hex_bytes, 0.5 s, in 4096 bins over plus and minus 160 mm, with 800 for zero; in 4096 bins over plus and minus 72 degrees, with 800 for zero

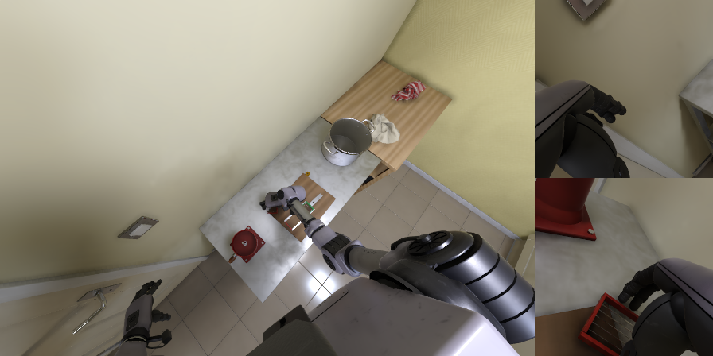R 25 980 209, 0 100 -1, -100 0 -3, 68, tips 15 5 124, 24 88 125, 5 88 125, -11 40 66, -27 38 60. L -365 726 -171, 0 100 0, 53 0 -85, 96, tips 15 12 123, 26 -105 124, 5 -106 125, -16 -106 122, -40 -102 103. Base. Head -32 69. Camera 1005, 0 93 36, 100 0 0

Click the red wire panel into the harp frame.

8008008008008008009417FD8768007ED78680080077B7FE8007FF7F4800800800800800800800800800000800800800800800800800800800800800800800800800800800800800800
